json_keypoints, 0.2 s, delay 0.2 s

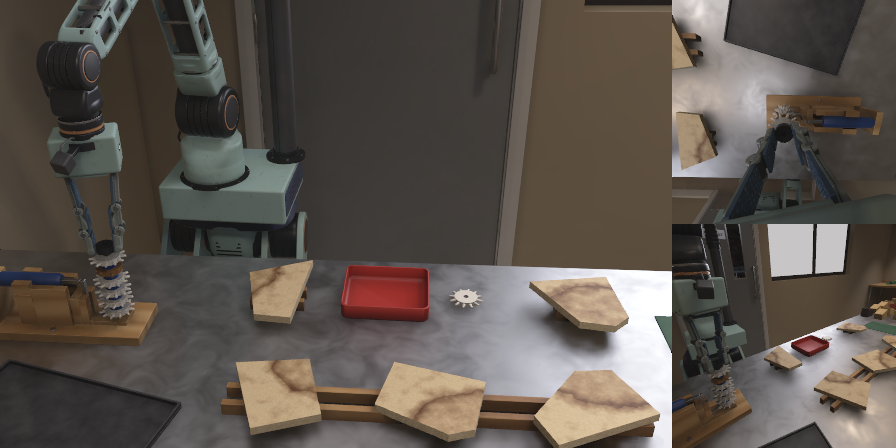R 477 -44 173, 0 0 -100, 33 -95 0, 27. Camera 1420 468 743, -87 -13 -48, -14 99 -2
{"arm": {"points": [476.5, -44.1, 293.3, 469.3, -22.3, 173.2, 484.6, -66.4, 173.4]}}

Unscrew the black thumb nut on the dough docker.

{"arm": {"points": [476.4, -44.6, 293.3, 468.1, -41.1, 173.3, 486.8, -48.4, 173.4]}}
